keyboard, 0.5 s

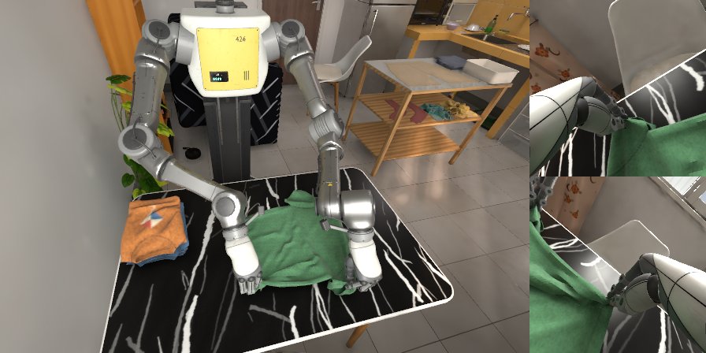R -6 678 305, 6 99 -14, 36 -15 -92, 0, tips 18 46 134, 26 55 136, 4 52 134, -11 51 131. L 267 672 313, -2 100 5, -31 -5 95, 0, tips 18 -48 134, 27 -58 137, 7 -48 133, -11 -51 131. Base. Camera 1461, 3 67 74, 100 -4 0

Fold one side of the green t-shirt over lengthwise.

R> s1 thumb 0 0 1 L> d1 f1 s2
